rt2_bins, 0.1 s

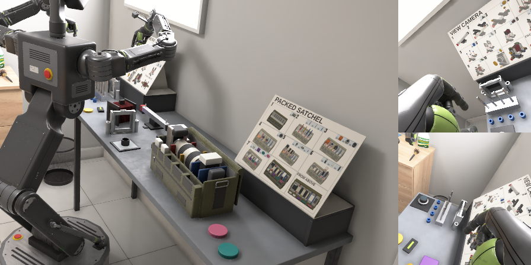R 536 18 355, -22 13 -97, 54 84 -1, 43, tips 15 7 124, 15 86 126, 6 44 74, -10 41 66, -22 39 59. L 418 357 361, 17 -4 -98, -97 15 -17, 14, tips 15 -26 124, 15 -68 125, 6 -43 74, -10 -40 66, -22 -39 59. Base. Camera -1150 -1330 814, 81 44 -38, 52 -85 12

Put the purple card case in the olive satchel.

0 128 128 128 128 128 128 141 128 128 128 128 128 128 128 128 128 128 128 128 128 128 128 128 128 128 128 128 128 217 128 128 128 128 128 128 128 128 128 128 128 128 128 128 128 129 131 130
